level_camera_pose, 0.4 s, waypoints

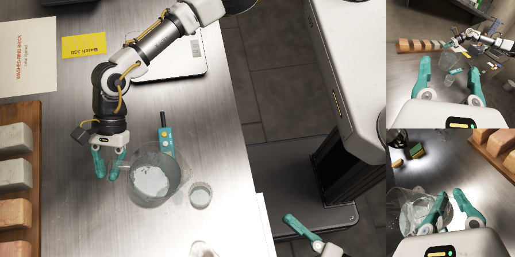R -179 803 255, -9 61 -79, -98 11 19, 10. L 138 680 94, -87 7 48, 48 -5 88, 72. Camera 977, 0 91 40, 100 0 0
R455701314491561421402511519010 L534670273413507548548495588072

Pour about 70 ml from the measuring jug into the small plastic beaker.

R451703326486562422412528538000 L535670274413507548548495588072
